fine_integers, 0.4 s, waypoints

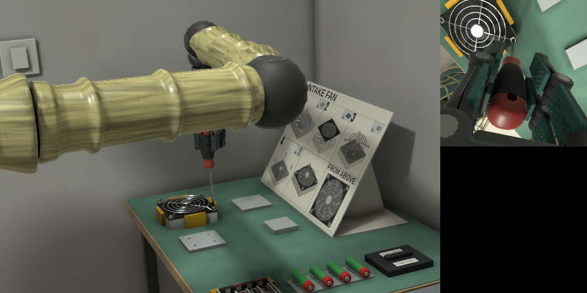R 772 128 200, 0 0 -100, 44 -90 0, 31. Base. Camera -109 -1119 631, 57 78 -28, 80 -60 -6
77227,12831,19979,-30587,-7024,-5,3086,0,0,0

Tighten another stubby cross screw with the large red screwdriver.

77194,12490,19755,-31132,4044,-46,0,0,0,-1
